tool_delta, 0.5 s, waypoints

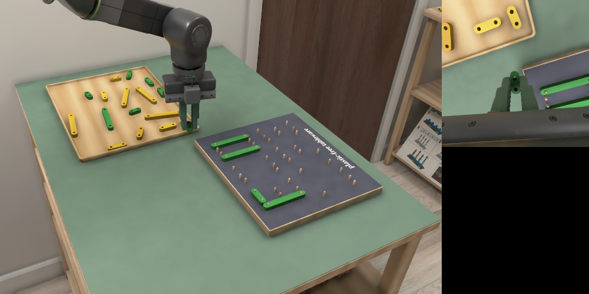R -53 585 888, 0 100 0, 97 0 26, 13. Base. Camera 654, 2 59 81, 100 -3 0

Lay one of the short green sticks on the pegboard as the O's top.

R435557514500500474487
